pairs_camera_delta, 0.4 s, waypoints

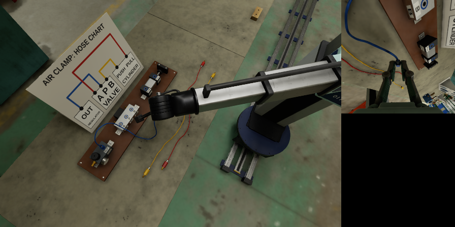R -36 -26 756, -3 -4 100, -48 -87 -5, 15. Base. Camera 793, 4 -36 -93

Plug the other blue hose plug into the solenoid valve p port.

position x=-44 y=+29 z=-30 rotation rx=-8.2 ry=-14.1 rz=+23.5 grip=-15
